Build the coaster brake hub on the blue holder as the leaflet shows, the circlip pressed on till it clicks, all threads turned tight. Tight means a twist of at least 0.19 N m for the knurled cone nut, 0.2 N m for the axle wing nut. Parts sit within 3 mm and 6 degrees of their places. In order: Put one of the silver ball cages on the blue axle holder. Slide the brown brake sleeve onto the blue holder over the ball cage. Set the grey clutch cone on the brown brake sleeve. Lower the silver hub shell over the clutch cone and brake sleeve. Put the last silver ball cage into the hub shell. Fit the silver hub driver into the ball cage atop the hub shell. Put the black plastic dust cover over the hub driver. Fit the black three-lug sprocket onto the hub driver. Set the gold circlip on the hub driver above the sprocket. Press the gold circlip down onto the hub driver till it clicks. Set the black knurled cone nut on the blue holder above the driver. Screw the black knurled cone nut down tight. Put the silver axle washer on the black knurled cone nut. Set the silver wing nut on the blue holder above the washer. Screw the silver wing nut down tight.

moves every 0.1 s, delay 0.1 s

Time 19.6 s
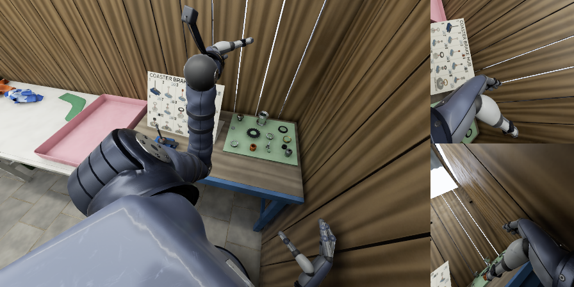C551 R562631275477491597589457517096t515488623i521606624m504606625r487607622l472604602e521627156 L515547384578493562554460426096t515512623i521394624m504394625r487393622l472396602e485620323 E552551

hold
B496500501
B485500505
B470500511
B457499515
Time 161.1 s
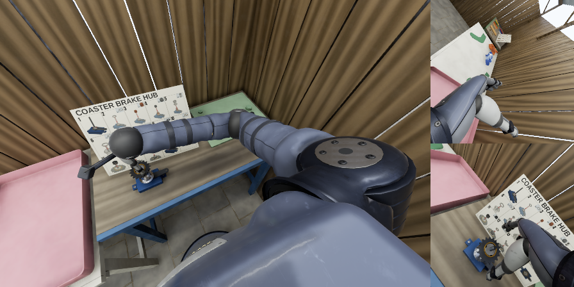C555 R428624319500600500428500570096t515488623i524606624m506606625r490540566l478539559e518595335 L346546253441493580576460552096t515512623i521394624m504394625r487393622l472396602e406619221 E464555

R500503500500498500500i500486501m500487501
R500504500500498500500t500514500i500488500m500487500
R500504500500498500500t500514500i500489500m500488500
R500504500500498500500t500515501i500489500m500488500
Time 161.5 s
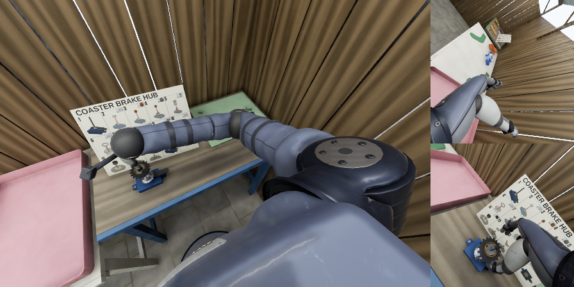C555 R428625319500600500427500568071t515506624i523591626m506592625r490540566l478539559e518595335 L346546253441493580576460552096t515512623i521394624m504394625r487393622l472396602e406619221 E464555

R500504500500497500500t500514500i500489500m500488500
R500503500t500510500i500488500m500488500
R500503500500498500500t500502500i500489500m500488500
R500504500500497500500t500501500i500494500m500495500
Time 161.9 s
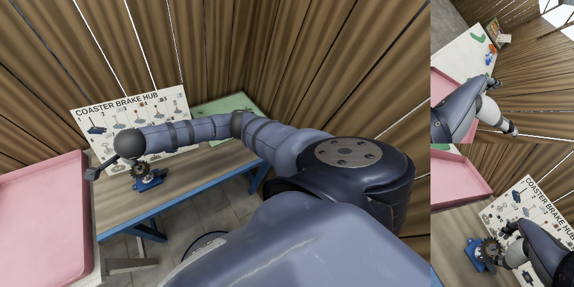C555 R428627319500600500424500565040t515522624i523576626m506577625r490540566l478539559e519595335 L346546253441493580576460552096t515512623i521394624m504394625r487393622l472396602e406619221 E464555

R500504500500497501500t500499500i500499500
R500504500500498501500t501510498i500495499m500496499r500500499l501500499
R501504499500498500500t500499500i500499500m500499500r500500501l501500500
R500504499500498500500t500508499i500495499m500495499r500500499l501500499
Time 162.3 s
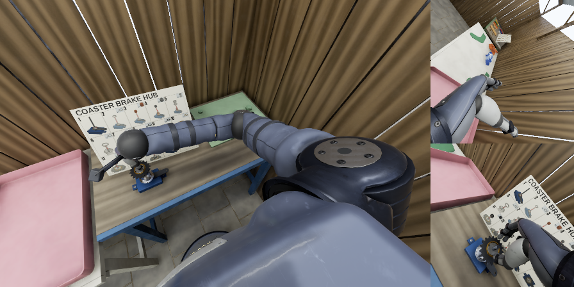C555 R428628319500600500422500562031t515524624i523570625m506571625r490540565l478539559e521596335 L346546253441493580576460552096t515512623i521394624m504394625r487393622l472396602e406619221 E464555

R500503500500498500500t499497501i500502500m500500501r500500501l500500501
R500504500500498500500
R500504500500497500500e502498503
R500504500500497500500
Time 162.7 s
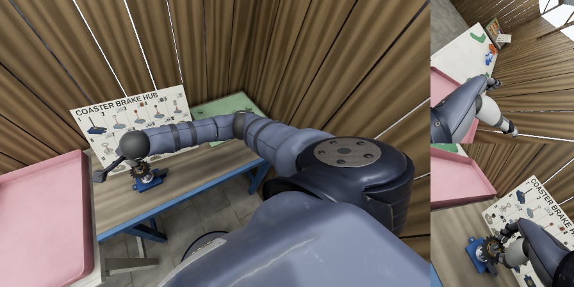C555 R428630319500600500420500560028t515526624i524568625m506568626r490540566l479539560e522596335 L346546253441493580576460552096t515512623i521394624m504394625r487393622l472396602e406619221 E464555

R500503500500498500500
R500503500500498500500
R501504500500498500500
R501506500
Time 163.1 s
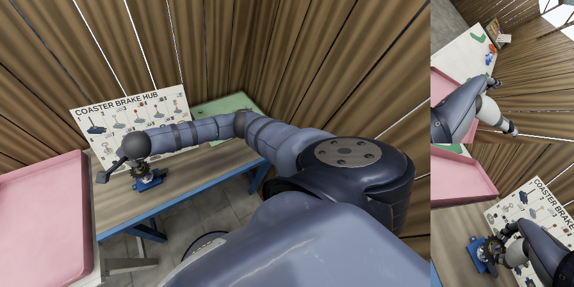C555 R428631319500600500418500557030t515525624i524569625m506569626r490540566l479539560e522595336 L346545253441493580576460552096t515512623i521394624m504394625r487393622l472396602e406619221 E464555

R500507500
R500506500
R500505500
R500503500
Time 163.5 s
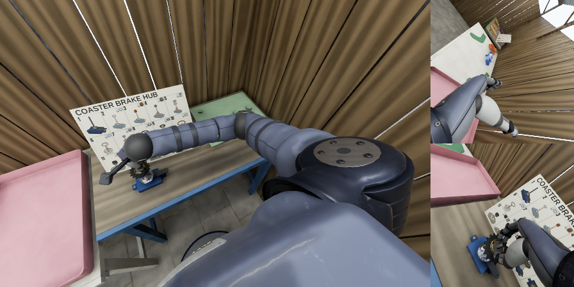C555 R428634319500600500417500556030t515524624i524569625m506569626r490540566l479539560e523597335 L346545253441493580576460552096t515512623i521394624m504394625r487393622l472396602e406619221 E464555

Rm500501500
hold
hold
R501506500m500502500
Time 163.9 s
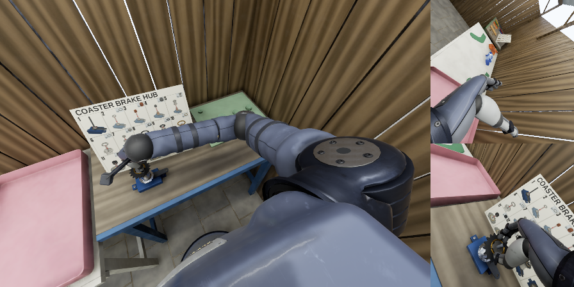C555 R428634319500600500417500556030t515524625i524569625m506568625r490540566l479539560e523597335 L346545253441493580576460552096t515512623i521394624m504394625r487393622l472396602e406619222 E464555

R501509500t501501500
R501512500m501502501
R501514500m501502502
R501515500t501503499m500504502
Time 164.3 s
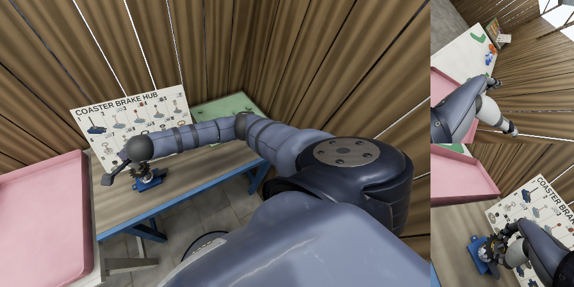C555 R427635319499600501417499556030t515523625i524569625m506568623r490540566l479539560e523597335 L346545254441493580576460552096t515512623i521394624m504394625r487393622l472396602e405619222 E464555

R501517500t500507499i500498500m500501502r500500499l500500499
Rt501512498i500496499m500499501r500500497l501500497
Rt502518496i499493498m500496500
Rt501514497i499496499m500497501r500500497l501500497
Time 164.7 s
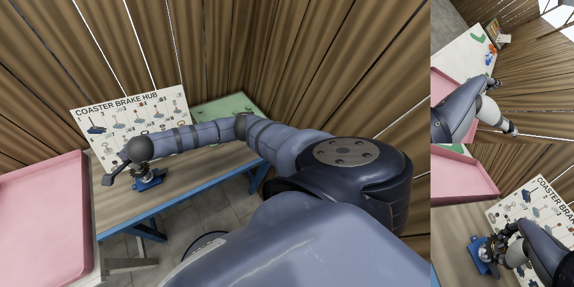C555 R427635320498600501417498556027t515525624i524567625m506568623r490540564l479539558e523598336 L346545254441492580576460552096t515512623i521394624m504394625r487393622l472396602e405619222 E464555

Rt501510498m500498501r500500497l500500497
R501516500i500498500l500500498
R501510500t501507499i500500501m500499501r500500499l501500500
R501503501t501500500i500503501m500502502r500500502l500500502
